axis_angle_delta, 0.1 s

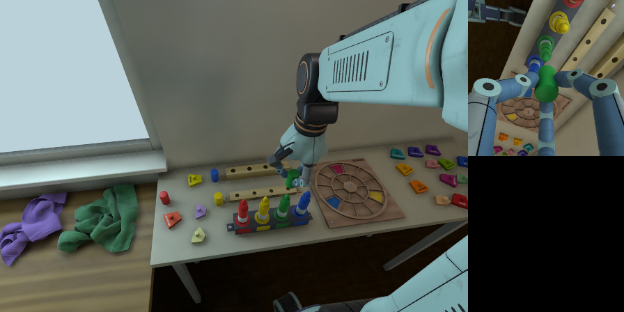R 270 -109 226, 0 1 -100, 94 -33 -1, 20, tips 0 -18 146, 16 9 146, -15 9 145. Base. Camera 44 173 661, 59 -32 -74, -47 -88 0

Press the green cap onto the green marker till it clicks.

position: -0.2 0.2 -3.6; rotation: 0.84 -0.51 -0.18 0.2; gripper: 0.5; thumb: 0.0 1.6 -0.8; index: -1.9 -1.2 -1.2; middle: 2.0 -1.1 -1.2
base: 0.0 0.0 0.0
